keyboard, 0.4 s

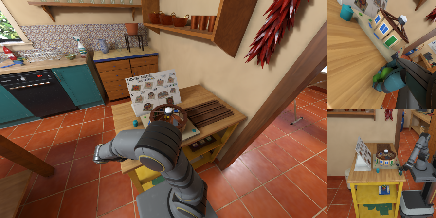R -152 600 286, 3 100 2, 82 -3 57, 23, tips 14 26 105, 19 61 107, 3 60 107. Base. Camera 614, 0 65 76, 100 0 0

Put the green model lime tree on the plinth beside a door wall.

> x18 thumb 0 6 -1 index 0 -2 0 middle 0 -4 -1
